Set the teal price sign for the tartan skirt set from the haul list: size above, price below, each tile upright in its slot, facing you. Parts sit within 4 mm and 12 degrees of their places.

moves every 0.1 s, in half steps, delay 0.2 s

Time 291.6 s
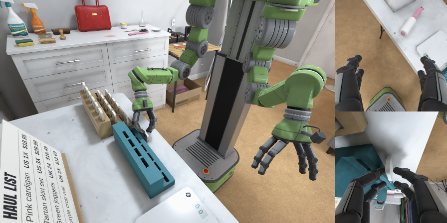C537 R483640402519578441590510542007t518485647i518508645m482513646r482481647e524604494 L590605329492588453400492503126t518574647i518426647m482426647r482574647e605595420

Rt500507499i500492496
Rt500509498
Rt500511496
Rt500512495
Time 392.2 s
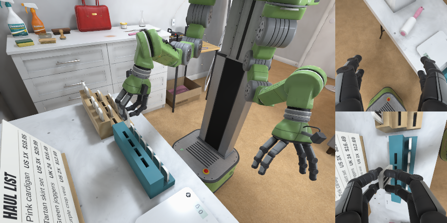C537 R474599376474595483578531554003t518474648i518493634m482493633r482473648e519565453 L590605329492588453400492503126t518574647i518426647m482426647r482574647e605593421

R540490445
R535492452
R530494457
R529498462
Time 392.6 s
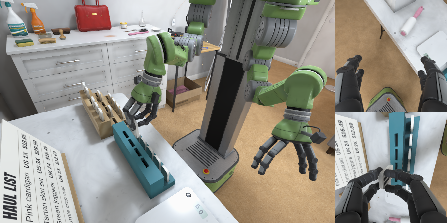C537 R484598362474595483578532554003t518474648i518493634m482493633r482473648e522557445 L590605329492588453400492503126t518574647i518426647m482426647r482574647e605593421

R523502469
R520506474
R515510480
R513514484
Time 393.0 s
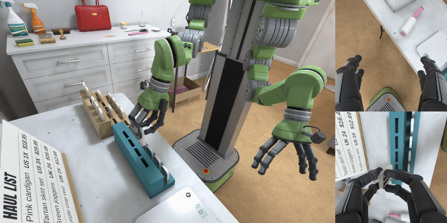C537 R489599354474595482578532554003t518474648i518493634m482493633r482473648e524551439 L590605329492588453400492503126t518574647i518426647m482426647r482574647e605593421

R508518492
R506518499
hold
R501502504
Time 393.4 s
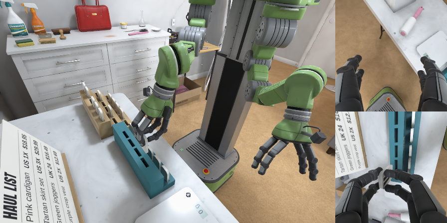C537 R491602351474595482578532554003t518474648i518493634m482493633r482473648e525551438 L590605329492588453400492503126t518574647i518426647m482426647r482574647e605593421

hold
hold
hold
R501506504500498500500
R501516504500498502500
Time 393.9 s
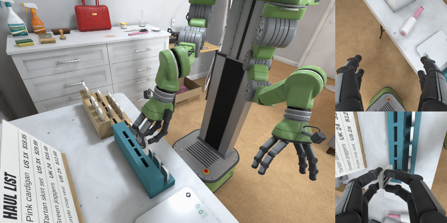C537 R491603351474595482578532554003t518474648i518493634m482493633r482473648e525551438 L590605329492588453400492503126t518574647i518426647m482426647r482574647e605593421

R499530502501498504500
R500538502499496504500
R501540504
R501536504
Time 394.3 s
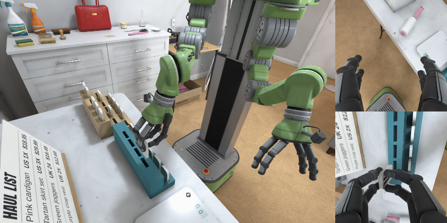C537 R491608351472594482576533555003t518474648i518493634m482493633r482473648e526554438 L590605329492588453400492503126t518574647i518426647m482426647r482574647e605593421

R499528504
R499522504
R501518504
R501516504
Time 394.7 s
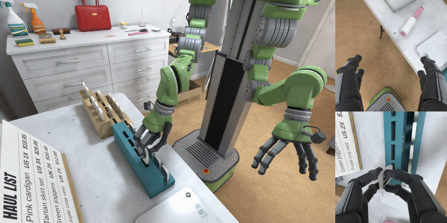C537 R491616351472594481576534556003t518474648i518493634m482493633r482473648e526557438 L590605329492588453400492503126t518574647i518426647m482426647r482574647e605593421

R501516504
R501514504
R501512504
R501512504
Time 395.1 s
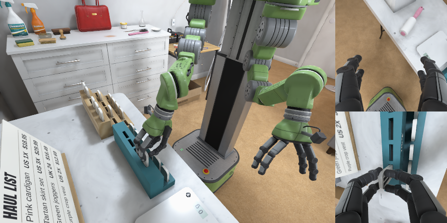C537 R491619351472594481576534556003t518474648i518493634m482493633r482473648e526559438 L590605329492588453400492503126t518574647i518426647m482426647r482574647e605593421

R501506504
R501502504
hold
hold
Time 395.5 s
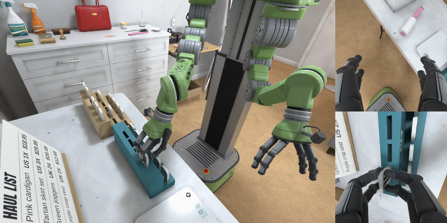C537 R491621351472594481576534556003t518474648i518493634m482493633r482473648e526559438 L590605329492588453400492503126t518574647i518426647m482426647r482574647e605593421

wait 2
Rt500496500i500498500m500499500r500497500
Rm500499500
Rt500497499m500501500r500497500
Rt500496499i500500501m500501500r500497500
Rt500495500r500499500
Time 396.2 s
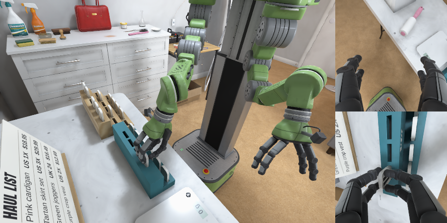C537 R491621351472594481576534556005t518471648i518492634m482492633r482471648e526559438 L590605329492588453400492503126t518574647i518426647m482426647r482574647e605593421

Rt500496500
Rt500499500i500501500m500500501
Rt500501499r500499499
Rt500502499
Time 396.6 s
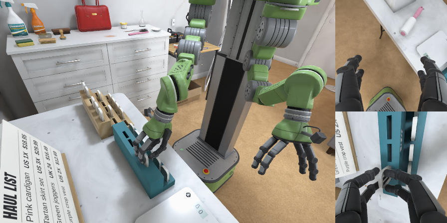C537 R491621351472594481576534556010t518466647i518492635m482493633r482470648e526559438 L590605329492588453400492503126t518574647i518426647m482426647r482574647e605593421

Rm500500501
Rt500501500
hold
R499496504
R499486504
R499472504
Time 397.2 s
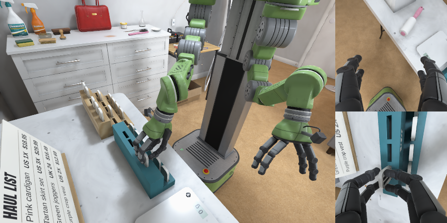C537 R491621351472594481576534556008t518469647i518493634m482493635r482469647e526559438 L590605329492588453400492503126t518574647i518426647m482426647r482574647e605593421

R498454509
R494444518
R485452537e493518520
R475470558e490544535
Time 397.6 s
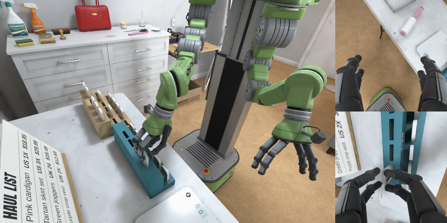C537 R490613352472594481576534556008t518469647i518493634m482493635r482469647e526558440 L590605329492588453400492503126t518574647i518426647m482426647r482574647e605593421

R463490584
R453500601
R450506612501502498500
R450506612
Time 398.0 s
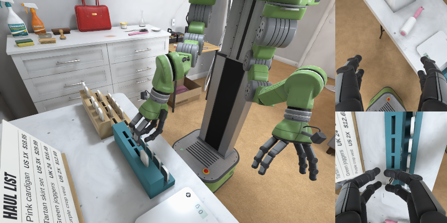C537 R485609364472594481576534556008t518469647i518493634m482493635r482469647e524570451 L590605329492588453400492503126t518574647i518426647m482426647r482574647e605593421

R450506612
R451506609502502500500
R452506605
R453506601
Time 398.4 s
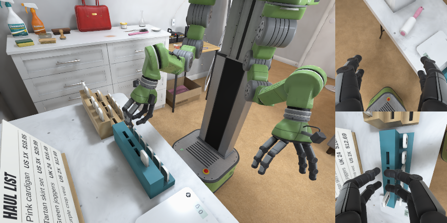C537 R474610387473594481576534555008t518469647i518493634m482493635r482469647e521580466 L590605329492588453400492503126t518574647i518426647m482426647r482574647e605593421

R456506596
R459504591501502498500
R463504582
R465504575
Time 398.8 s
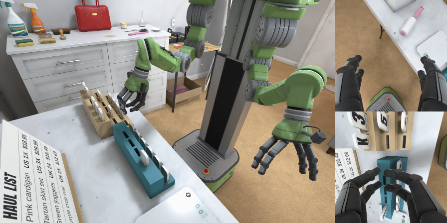C537 R464611409473594481577533554008t518469647i518493634m482493635r482469647e520586479 L590605329492588453400492503126t518574647i518426647m482426647r482574647e605593421

R470504568
R473502563
R477502555
R479502549
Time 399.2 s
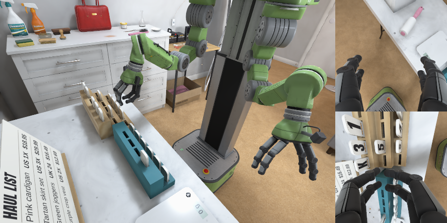C537 R458612423473595481578532554008t518469647i518493634m482493635r482469647e519588487 L590605329492588453400492503126t518574647i518426647m482426647r482574647e605593421

R482506542
R484508535
R488516528
R491522521
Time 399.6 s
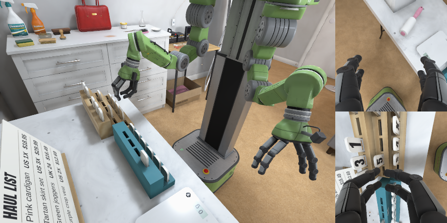C537 R454613431473595481578532554008t518469647i518493634m482493635r482469647e519590491 L590605329492588453400492503126t518574647i518426647m482426647r482574647e605593421

R497524513
R500520508
R499512504
hold
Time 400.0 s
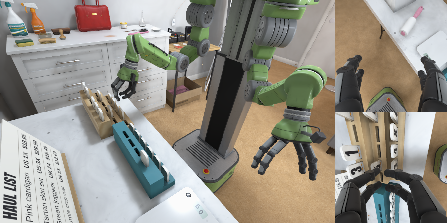C537 R453618435474595482578532554008t518469647i518493634m482493635r482469647e520592493 L590605329492588453400492503126t518574647i518426647m482426647r482574647e605593421

hold
hold
R502498501
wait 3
R500510500
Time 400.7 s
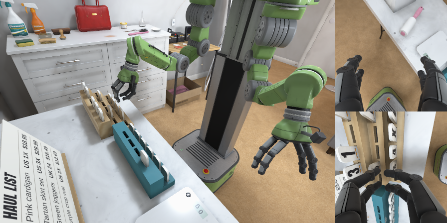C537 R453619435473595482578532554008t518469647i518493634m482493635r482469647e520593493 L590605329492588453400492503126t518574647i518426647m482426647r482574647e605593421

R500522500
R500538498
R502550500
R502558500
R500556502
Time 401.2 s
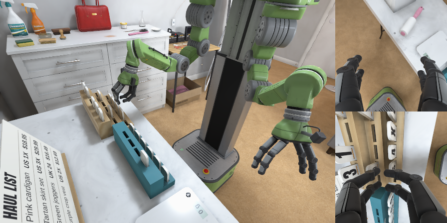C537 R452624434474595482578532554008t518469647i518493634m482493635r482469647e521596494 L590605329492588453400492503126t518574647i518426647m482426647r482574647e605593421

R500546502
R500536502
R500524500
R500514502
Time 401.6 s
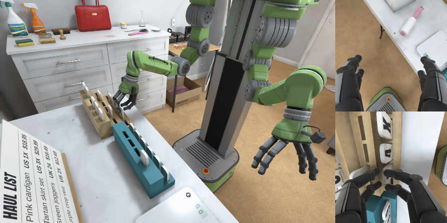C537 R453636434474595482578532554008t518469647i518493634m482493635r482469647e523599495 L590605329492588453400492503126t518574647i518426647m482426647r482574647e605593421

R500506502
hold
hold
hold
